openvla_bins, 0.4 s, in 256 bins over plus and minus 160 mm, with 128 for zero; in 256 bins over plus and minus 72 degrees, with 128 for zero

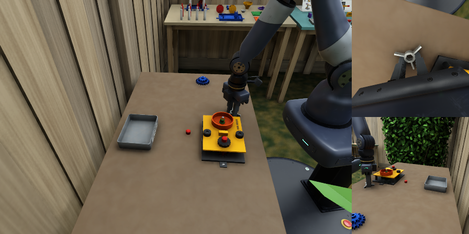R 234 -21 961, 2 77 64, 42 58 -70, 24. Base. Camera 617, -2 -77 -64

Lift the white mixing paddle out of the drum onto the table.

128 128 128 128 128 128 81 128 128 128
